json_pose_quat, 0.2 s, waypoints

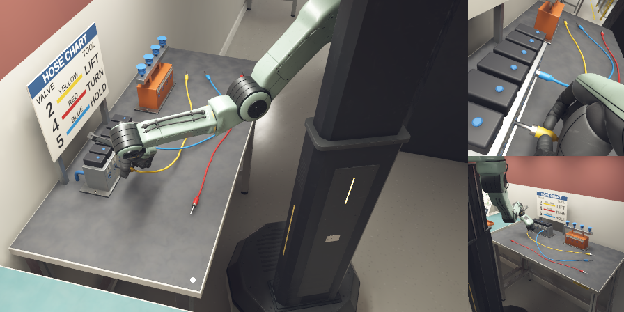R 33 618 54, 2 27 -96, 86 -50 -12, 1, tips 23 40 128, 25 67 131, 8 55 76, -13 52 67. Base. Camera -889 510 976, 71 -16 -69, -18 -98 5
{"arm": {"position": [0.033, 0.618, 0.054], "rotation": [0.114, -0.862, -0.487, -0.078], "gripper": 0.001, "thumb": [0.023, 0.040, 0.128], "index": [0.025, 0.067, 0.131], "middle": [0.008, 0.055, 0.076], "ring": [-0.013, 0.052, 0.067]}, "base": [0.000, 0.000, 0.000]}

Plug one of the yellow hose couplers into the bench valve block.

{"arm": {"position": [0.034, 0.620, 0.051], "rotation": [0.131, -0.852, -0.498, -0.096], "gripper": 0.000, "thumb": [0.024, 0.053, 0.122], "index": [0.027, 0.057, 0.125]}}
